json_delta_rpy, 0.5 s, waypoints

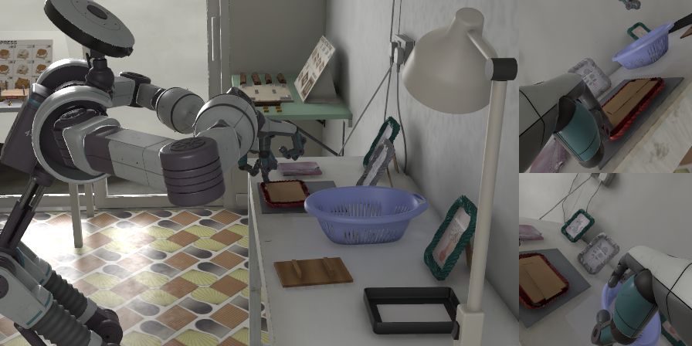R 609 -187 179, 25 6 -97, 94 22 26, 29, tips 24 24 133, 24 92 135, 9 54 93. L 635 98 39, 35 -26 -90, -72 55 -43, 0, tips 30 -55 100, 26 -60 154, 8 -54 93. Base. Camera 27 -1961 827, 26 90 -34, 96 -27 0

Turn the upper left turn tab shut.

{"right": {"position": {"x": 0.1, "y": -0.1, "z": 0.2}, "grip": 0.25, "thumb": {"thumb_x": 0.1, "thumb_y": -0.3, "thumb_z": -0.1}, "index": {"index_x": -0.1, "index_y": 0.2, "index_z": 0.0}, "middle": {"middle_x": 0.0, "middle_y": 0.0, "middle_z": 0.1}}, "left": {"position": {"x": -6.5, "y": -6.2, "z": 6.9}, "rotation": {"roll": 0.1, "pitch": 0.2, "yaw": 0.0}, "thumb": {"thumb_x": 0.0, "thumb_y": -0.2, "thumb_z": 0.0}, "index": {"index_x": 0.2, "index_y": 1.3, "index_z": -0.3}, "middle": {"middle_x": 0.1, "middle_y": 0.3, "middle_z": 0.3}}, "base": {"forward": -0.1, "left": -0.1, "turn_left": 0.0}}
